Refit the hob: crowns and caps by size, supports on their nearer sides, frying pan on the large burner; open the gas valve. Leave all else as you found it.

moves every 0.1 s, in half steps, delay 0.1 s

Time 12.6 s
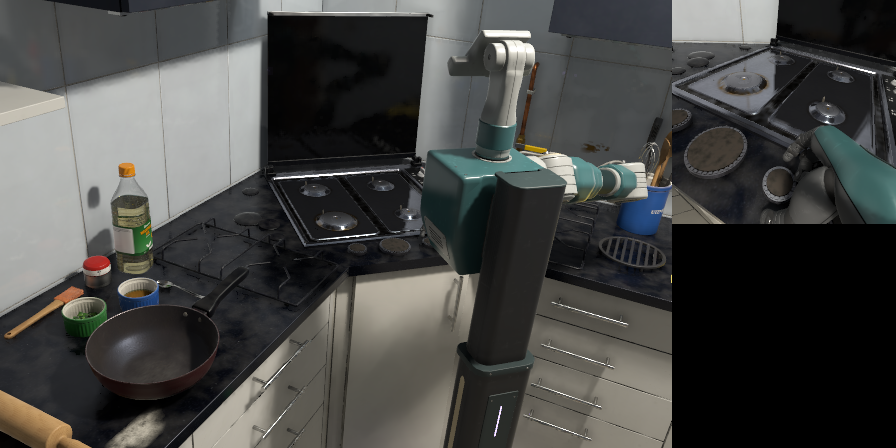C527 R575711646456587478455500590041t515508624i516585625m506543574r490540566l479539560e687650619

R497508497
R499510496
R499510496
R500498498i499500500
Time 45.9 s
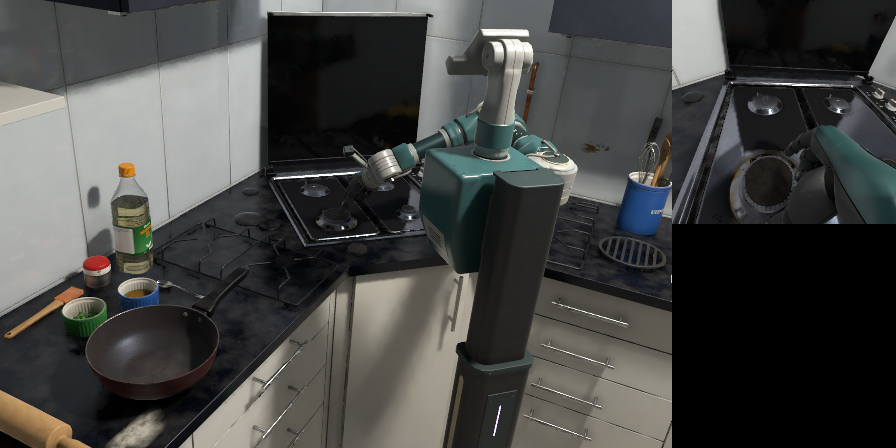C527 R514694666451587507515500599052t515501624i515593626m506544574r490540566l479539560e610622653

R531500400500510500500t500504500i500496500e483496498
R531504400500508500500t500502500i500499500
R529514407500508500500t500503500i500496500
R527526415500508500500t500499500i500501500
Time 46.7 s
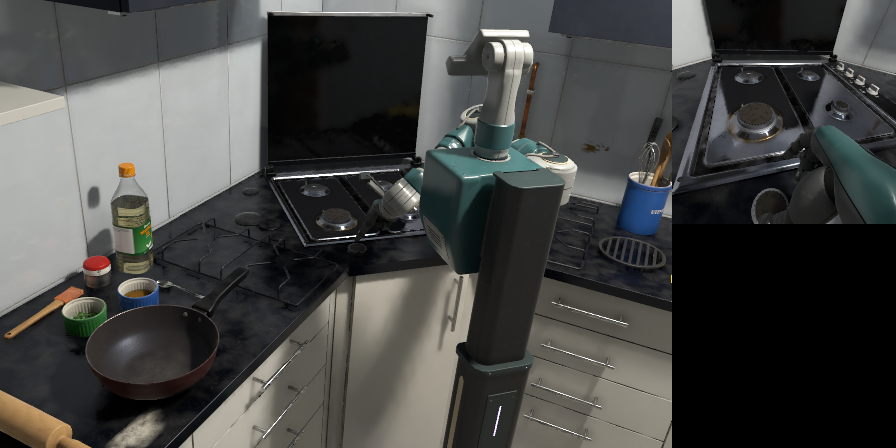C527 R525702632451586514527500596048t515504625i515590626m506544574r490540566l479539560e597632651

R503516487
R501506494
hold
hold
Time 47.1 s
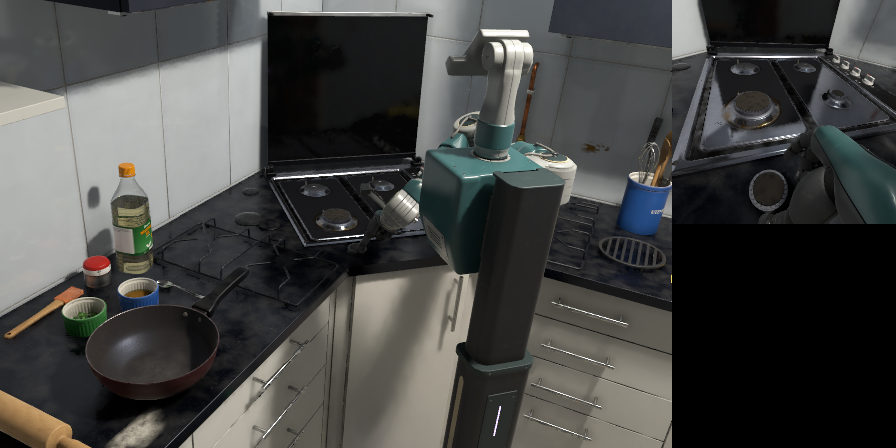C527 R526705630452587514528500596048t515504625i515590626m506544574r490540566l479539560e596634650

R498500499
R496504499
R493506498
R493508498
R493508498
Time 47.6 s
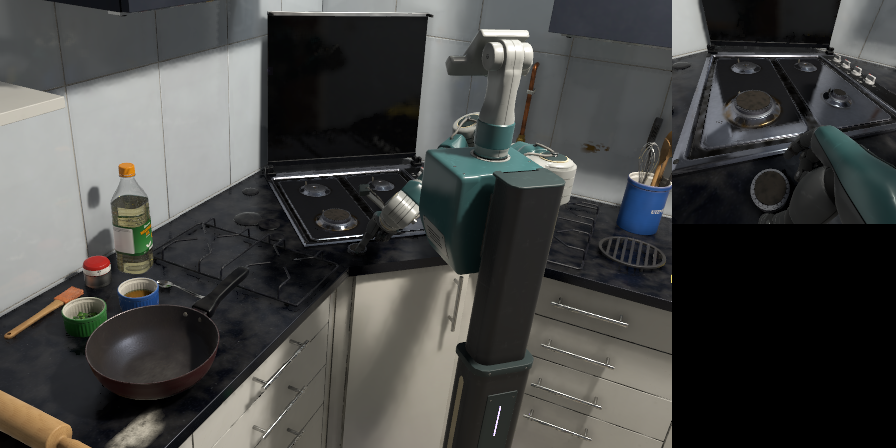C527 R525707630452587514528500596048t515504625i515590626m506544574r490540566l479539560e595635650

R493508496
R493508496
R493510498
R493510498
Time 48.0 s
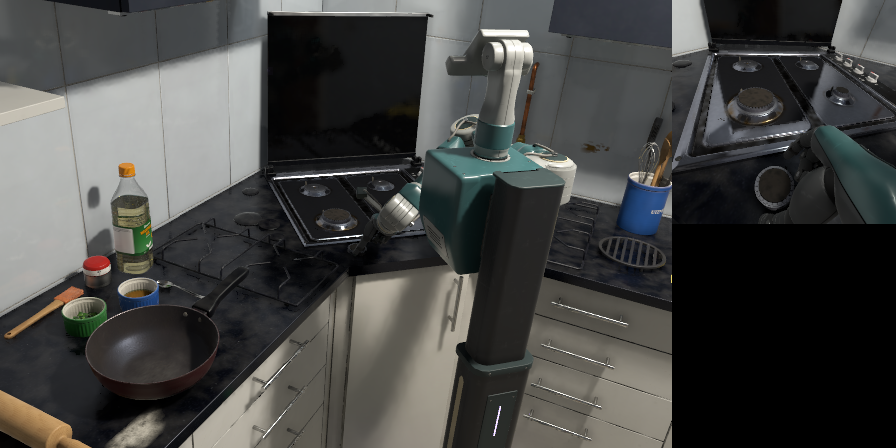C527 R524709630452587514528500596048t515504625i515590626m506544574r490540566l479539560e594636650

R493508498
R495506497
R495508497
R496508499
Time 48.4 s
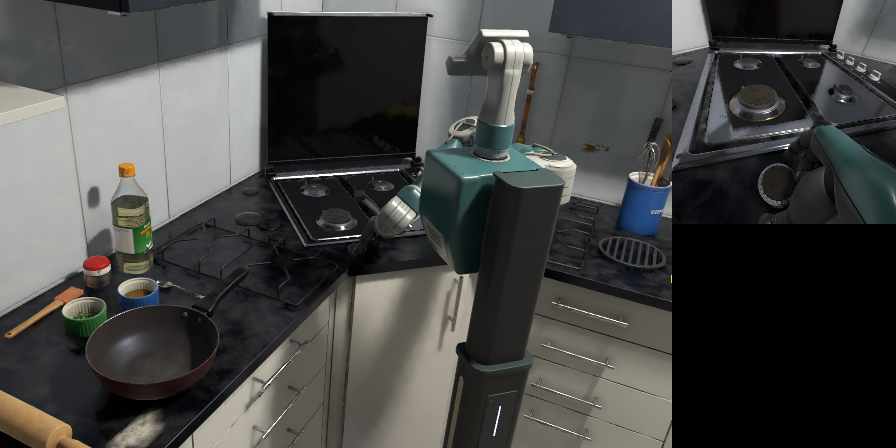C527 R523710630452587514528500596048t515504625i515590626m506544574r490540566l479539560e593637649

R498508499
R500508498
R499510496
R500500498
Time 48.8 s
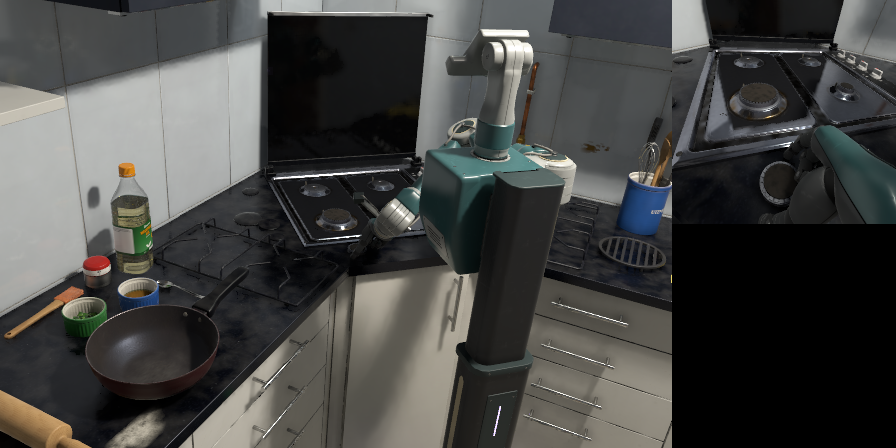C527 R523712630452586514528500596048t516504624i515590626m506544574r490540566l479539560e593638649

hold
hold
hold
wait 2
R499498496
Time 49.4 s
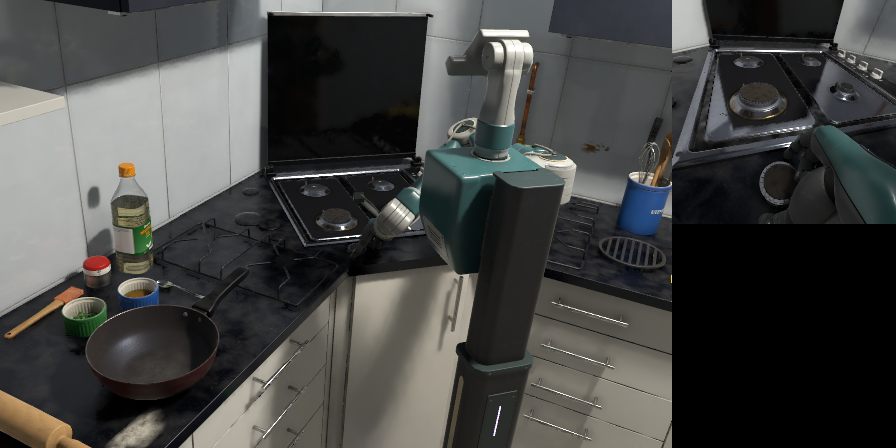C527 R523711630452587514528500596048t515504625i515590626m506544574r490540566l479539560e593638649

R499496496t500502500i500498500
R500496498t500504500i500496500
Rt500504500i500496500
Rt500504500i500496500
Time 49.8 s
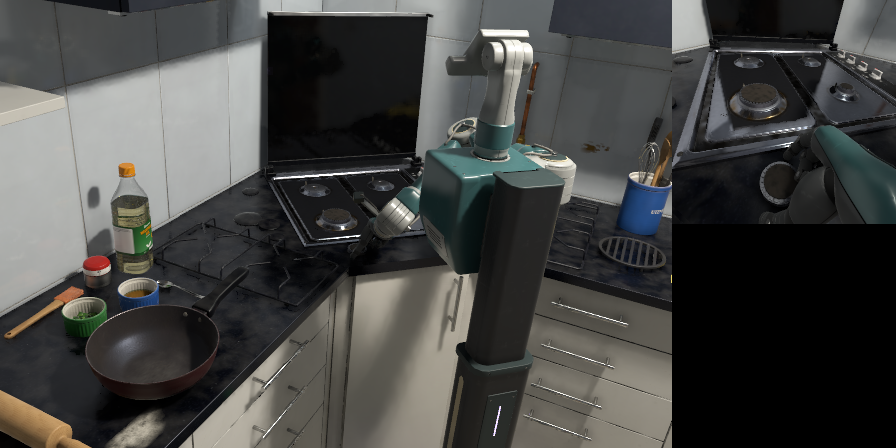C527 R523711630452587514528500596044t515507625i515587626m506544574r490540566l479539560e593638649

Rt500504500i500495500
Rt500504500
Rt500503500i500495500
Rt500503500i500495500
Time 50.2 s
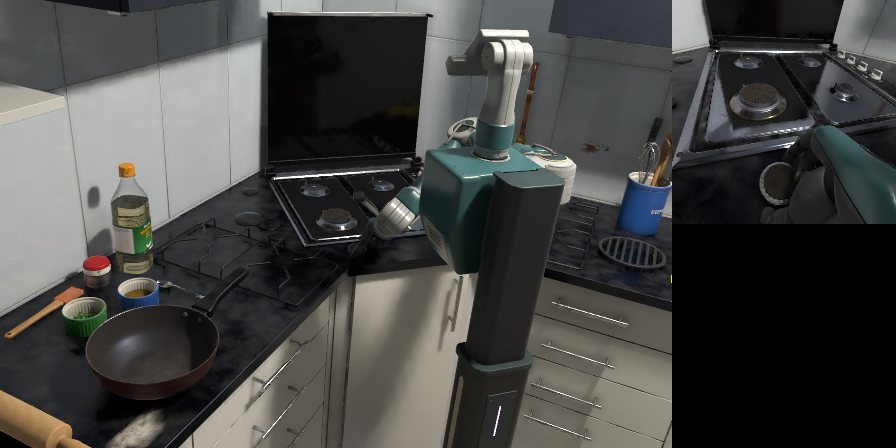C527 R523711630452587514528500596037t515511625i515582626m506544574r490540566l479539560e593638649

Rt500503500i500495500
Rt500503500i500495500
Rt500499500i500499500
Rt500505499i500495499
Rt501511499i501490499m500500497r500500497l500500498
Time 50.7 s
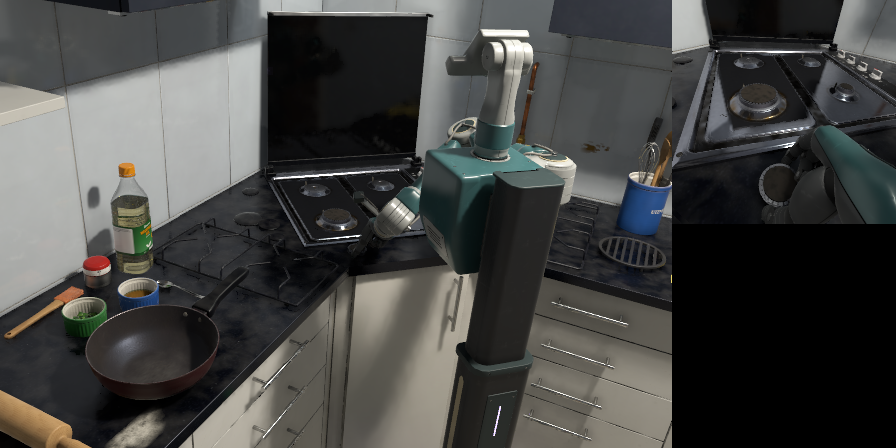C527 R523711630452587514528500596033t515513624i515577625m506544574r490540566l479539560e593638649

Rt501515498i501486498
Rm500500497r500500497l501500497
Rt500516498i501485497m500500497r500500497l501501497
Rm500500497r500500497
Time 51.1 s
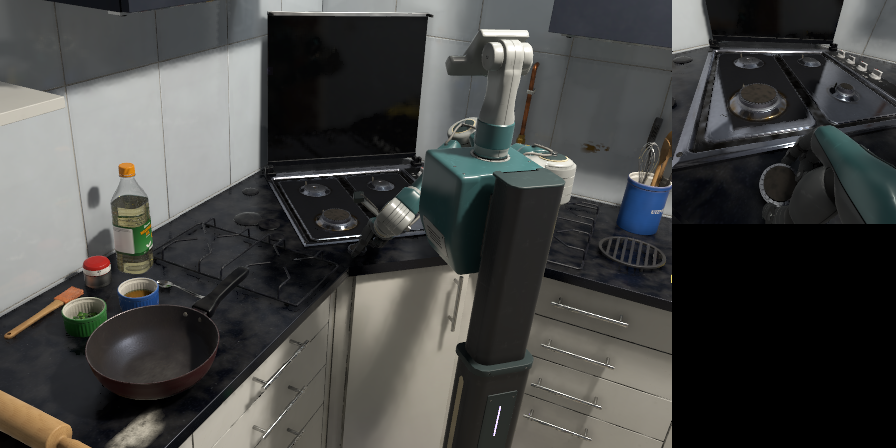C527 R523711630452587514528500596031t515514624i515576625m506544570r490540562l479539556e593638649

Rm500500497r500500497l500500498
Rt501516498m500500497r500500497l500500498
R500496498
R500482502m500500497r500501497l500501498
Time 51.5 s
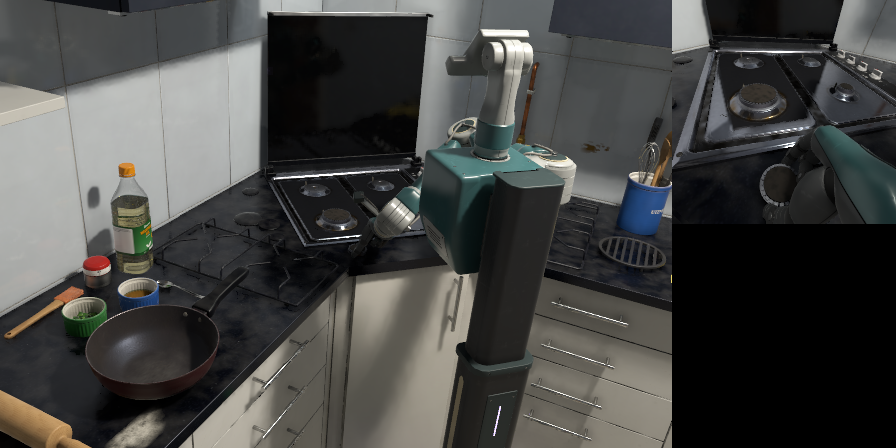C527 R523711630452587514528500596031t515514624i515576625m506544566r490540559l479540554e593638649

R504464507500502500500
R507440521
R510424534500502500500m500501498r500501499l500501499
R519432559500504500500
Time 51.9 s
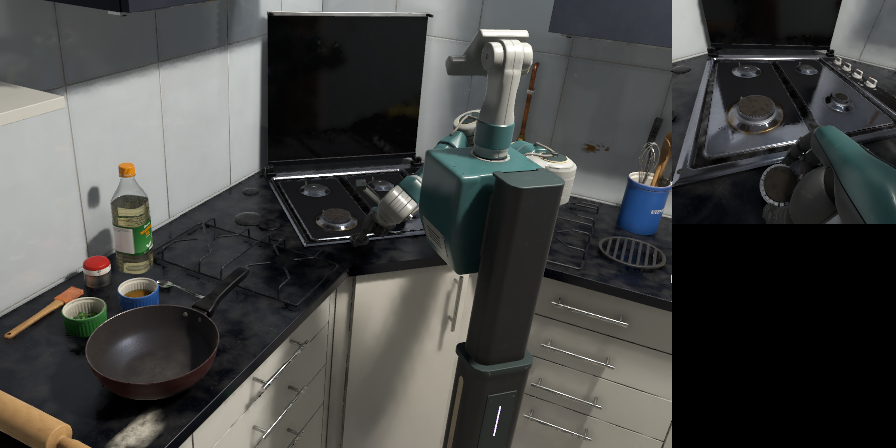C527 R524699634452587515529500596031t515514624i515576625m506544564r490541557l478541552e598629651

R526454580500504500500
R530476596500504500500r499502499l500501499
R531490602
R531498602500504500500
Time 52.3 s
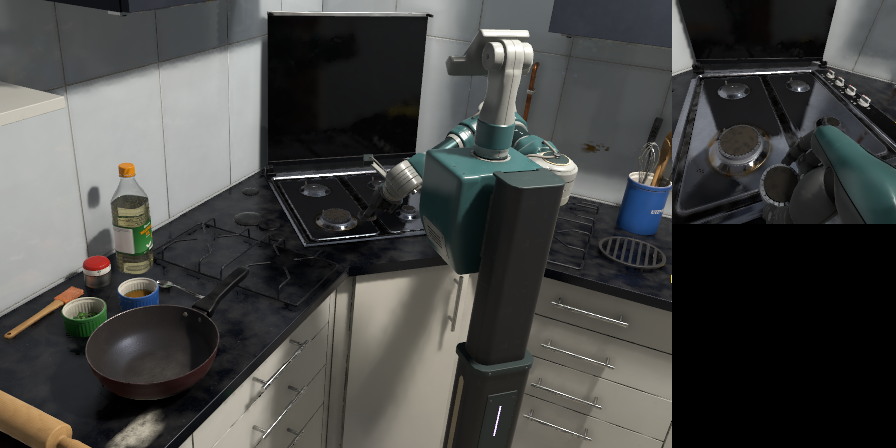C527 R531693654453587516532501595031t515514624i515576625m506545563r490543556l478542551e615622654

R533500601
R531500600502504500500
R531500602
R531500602502504500500
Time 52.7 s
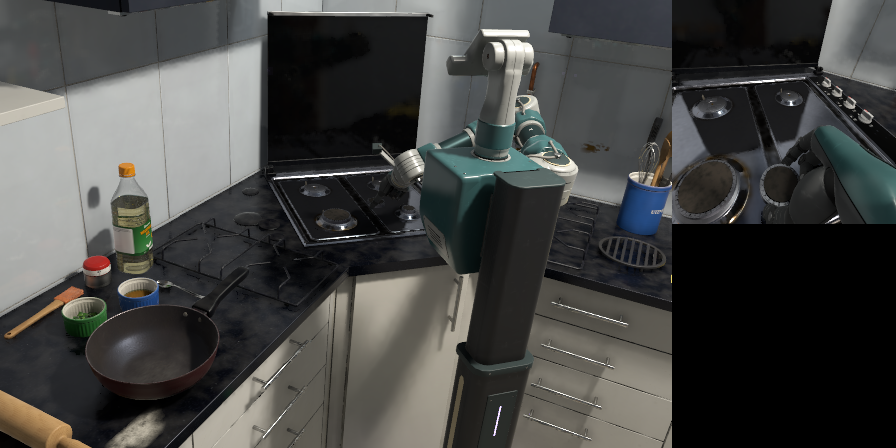C527 R539693679453587517534500594031t515514624i515576625m506545563r490543556l478542551e628622653

R533500601
R531498600500504500500
R531498602e522500497
R531498602502504501500e516502498
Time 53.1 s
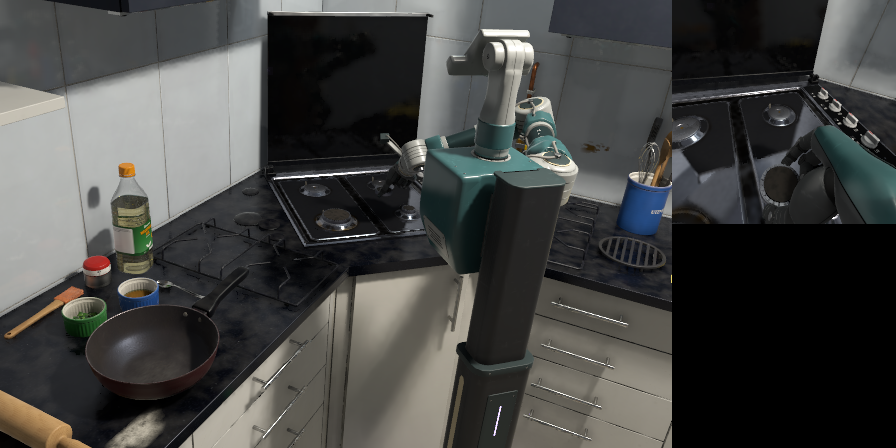C527 R546693702453587518537500593031t515514624i515576625m506545563r490543556l478542551e635622653

R533498601502504501500e508506500
R532500599500504500500e500506500
R531500600
R529502600502504500500
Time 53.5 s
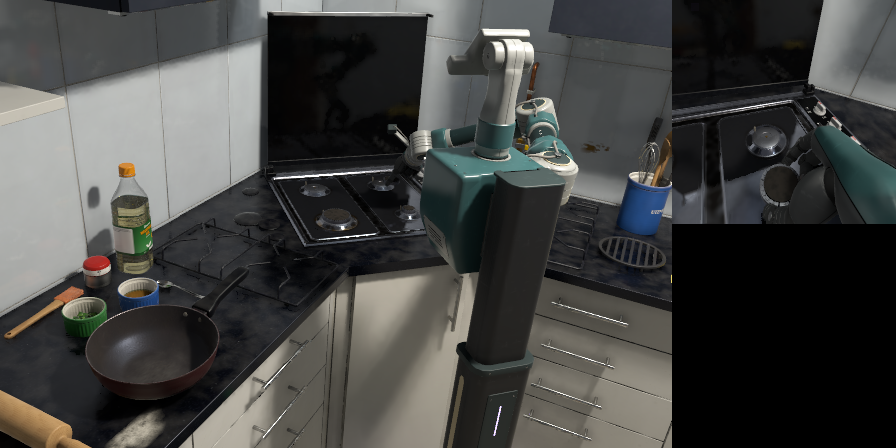C527 R553693724454587519539501592031t515514624i515576625m506545563r490543556l478542551e635623653

R530508596502504500500
R526526580502504500500
R520538563
R512540540500502500500
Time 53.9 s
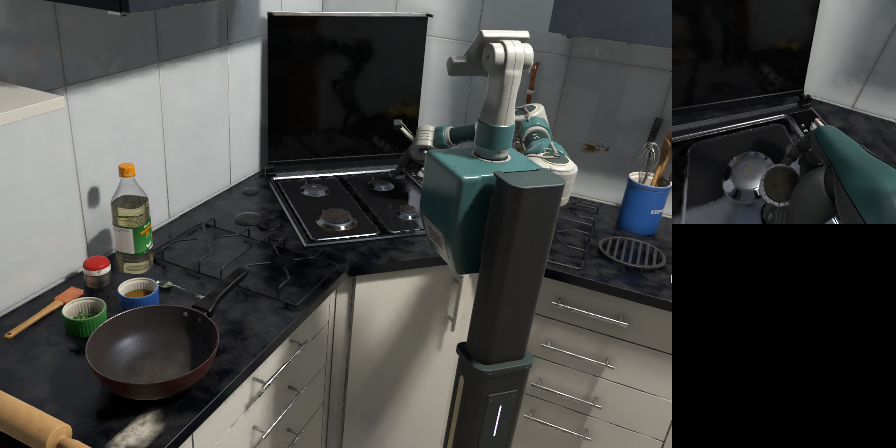C527 R559698739454586520540500591031t515514624i515576625m506545563r490543556l478542551e630629654

R506532523
R502518508502502500500
hold
hold
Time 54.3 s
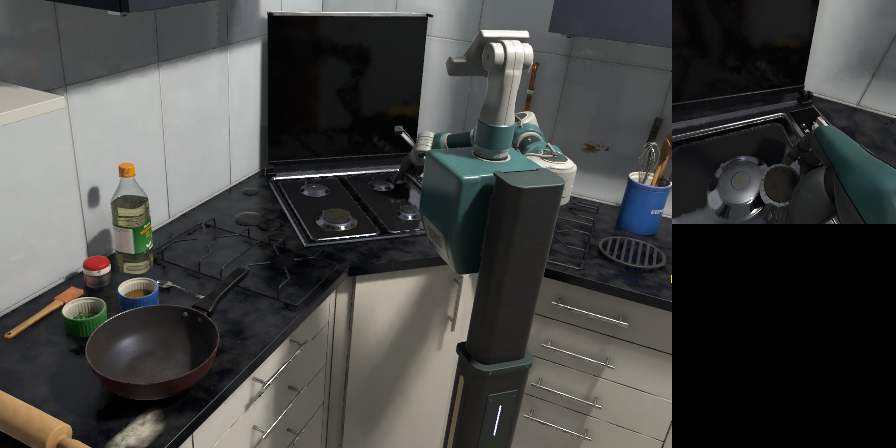C527 R560703743454586521541500591031t515514624i515576625m506545563r490543556l478542551e627633654

hold
hold
R486498501
R471496507
R455496511
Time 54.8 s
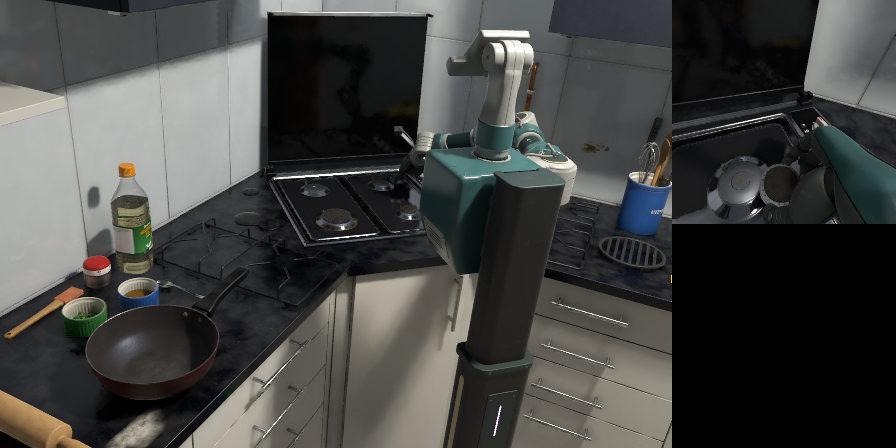C527 R558703743454586521541500591031t515514624i515576625m506545563r490543556l478542551e624633654

R449496512
R455502511
R466508510
R479516507
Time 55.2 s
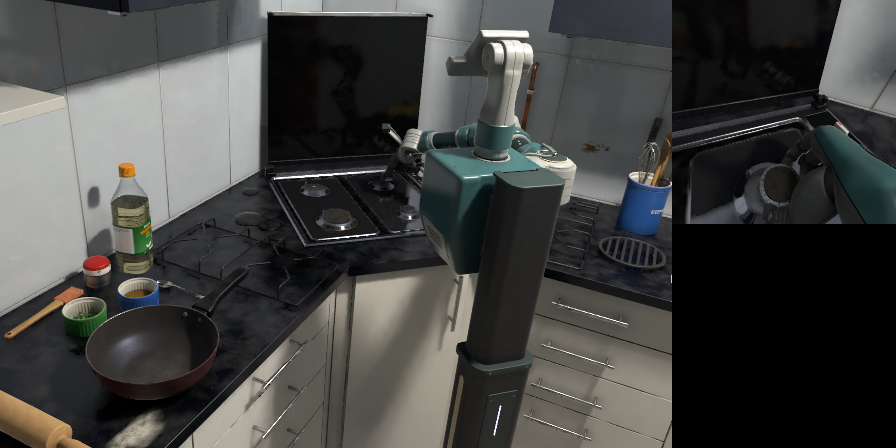C527 R549703746454587521541500591031t515514624i515576625m506545563r490543556l478542551e613637654

R486514503
R494510499
R497502497
hold
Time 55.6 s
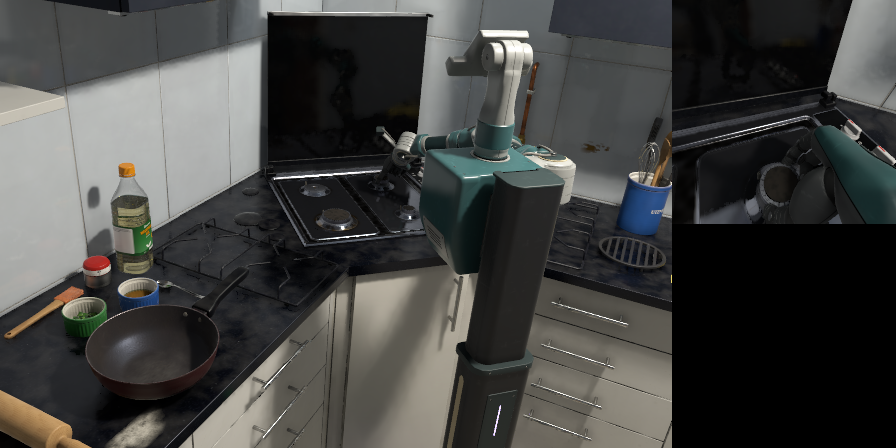C527 R546706748454587521542500591031t515514624i515576625m506545563r490543556l478542551e609640653

hold
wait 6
R499502496
R500504498
R500506498
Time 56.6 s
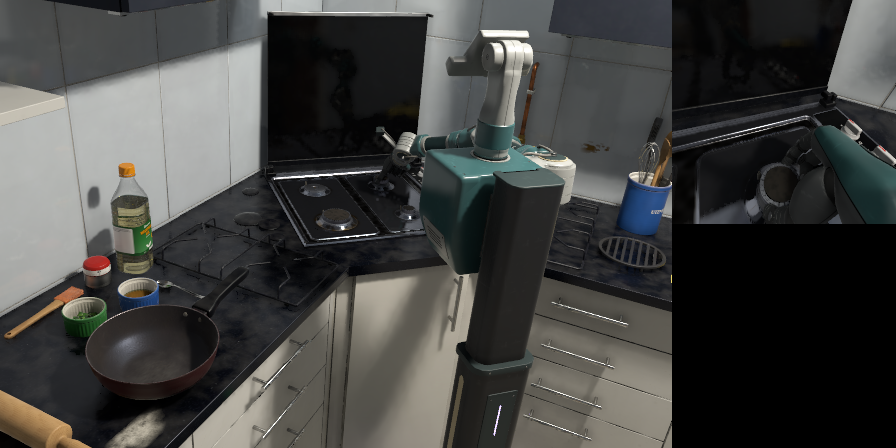C527 R546707748454586521542500591031t515514624i515576625m506545563r490543556l478542551e609641653

R498506499
R499508496
R501498494
hold
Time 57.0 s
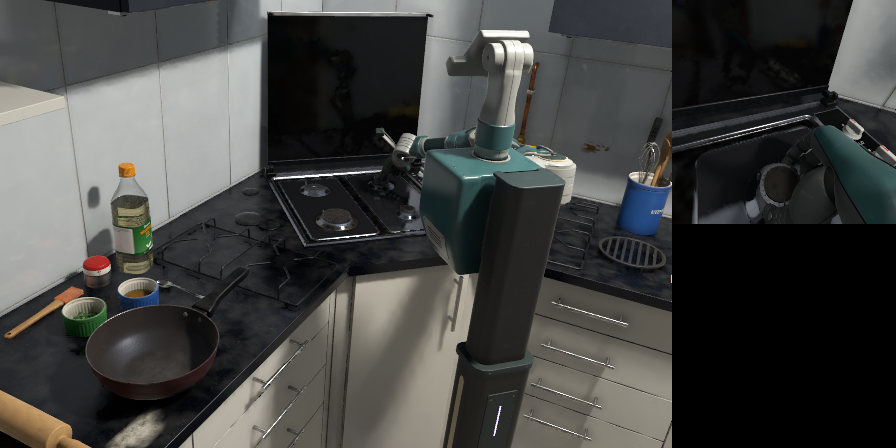C527 R546707748454586521542500591031t515514624i515576625m506545563r490543556l478542551e608641653

R499498496
hold
hold
hold
R495498497
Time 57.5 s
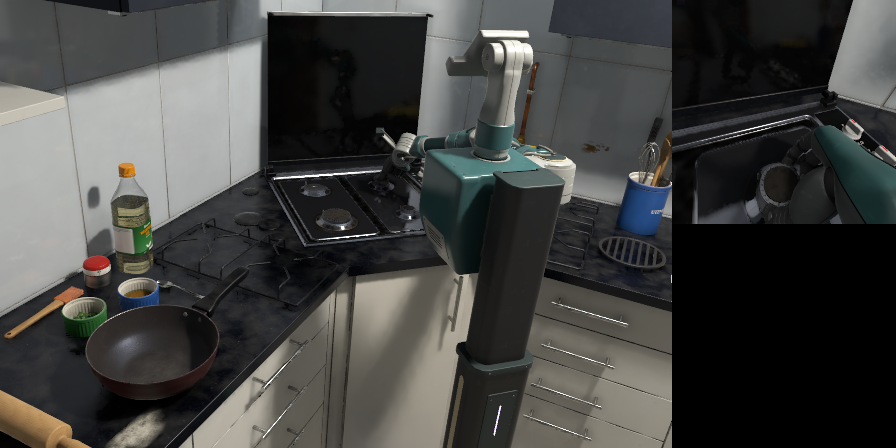C527 R546707748454586521542500591031t515514624i515576625m506545563r490543556l478542551e608641653

R494500499
R500502498t500515498i502485498
R507502496
R506502492
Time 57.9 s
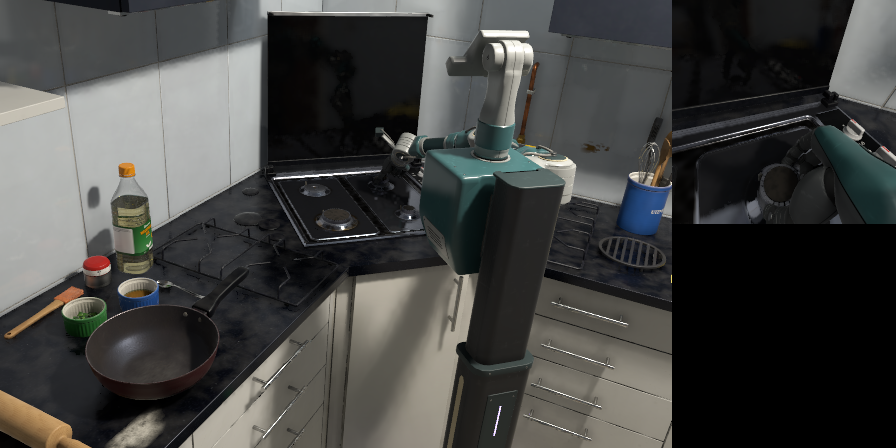C527 R546707749454586521541500591032t514514624i515575625m506545563r490543556l478542551e608642653

R501504487
R498504490
R497504497
R498498500
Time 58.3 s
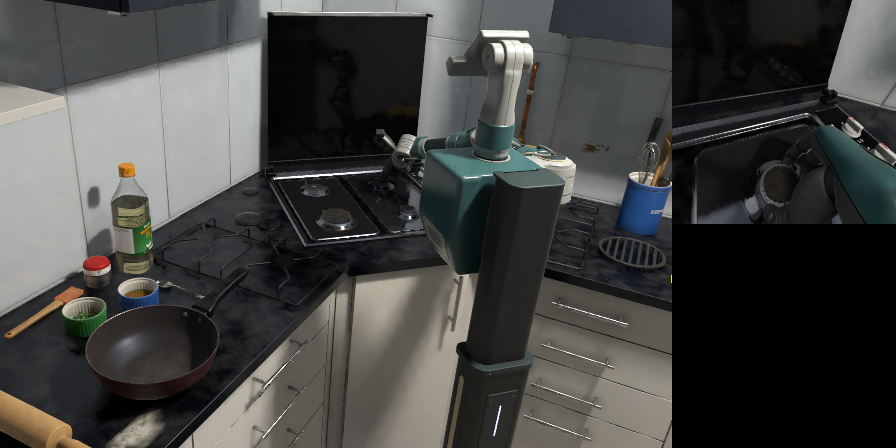C527 R546708748454586521541500591032t514514624i515576625m506545563r490543556l478542551e608641653

Rt501512499i501489498
Rt500504500i500496500
Rt500499500i500501500
Rt500499500i500501500
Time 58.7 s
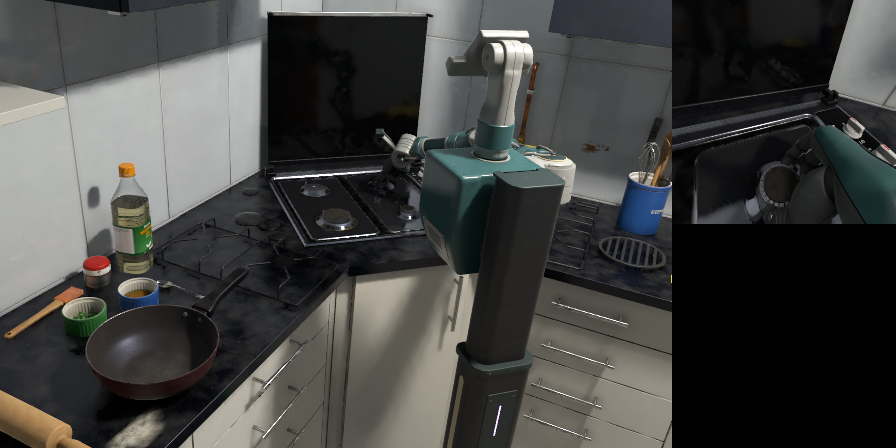C527 R546708748454586521541500591033t514512624i515576626m506545563r490543556l478542551e608642653

R499496496t500499500i500502500
Rt500498500i500502500
Rt500495500i500507500m500500502r500499501l500499501
Rt500490500i500512500m500499506r500499502l501498504
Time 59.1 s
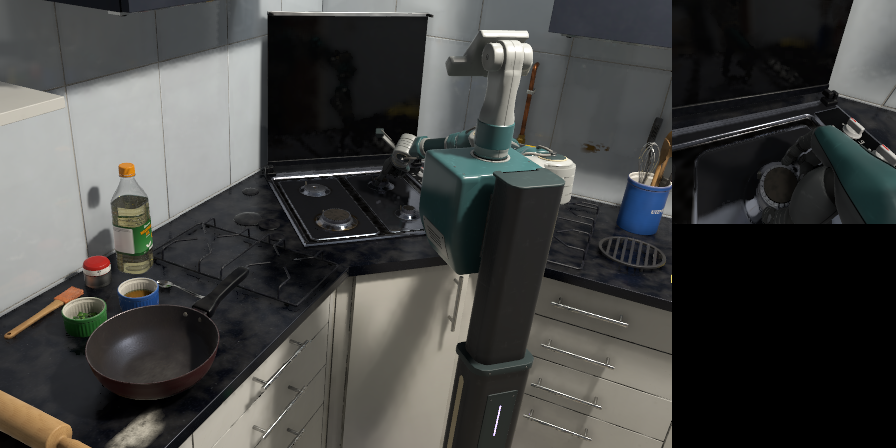C527 R546708749454586521542500591038t514510624i515580626m506545563r490543556l478542551e608642653

Rt500493500r500498506l500499503
Rt500497500m500500506r500499504l501498505
Rt501500500m500500506l500500503
R501490496r500498503l500500503
